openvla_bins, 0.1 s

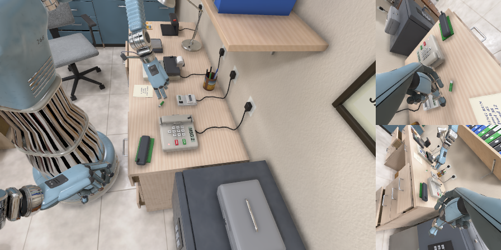R -279 189 581, 14 72 68, 56 -63 54, 59, tips 16 51 128, 25 127 127, 6 126 127, -9 63 72, -21 61 63. L -143 -176 947, -5 5 100, -44 -90 3, 32, tips 16 -65 127, 26 -113 127, 6 -113 127, -9 -63 72, -21 -61 63. Camera 759, 11 -60 -79

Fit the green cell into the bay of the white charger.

128 128 128 128 128 128 140 128 128 128 128 128 128 128 128 128 128 128 128 128 128 128 129 131 130 120 124 118 76 128 128 128 128 128 128 128 128 128 128 128 128 128 128 128
